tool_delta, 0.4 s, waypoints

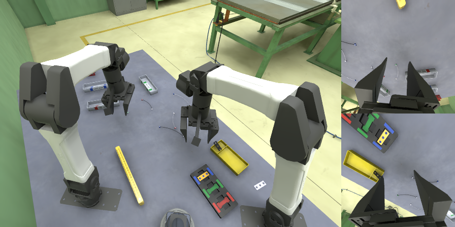R 95 536 337, 1 100 -5, -100 1 7, 75. L -208 532 465, -1 100 5, -99 -2 12, 53. Camera 642, 0 76 65, 100 0 0

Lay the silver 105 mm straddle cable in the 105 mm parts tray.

R529460480499498504500 L461504516496493479477
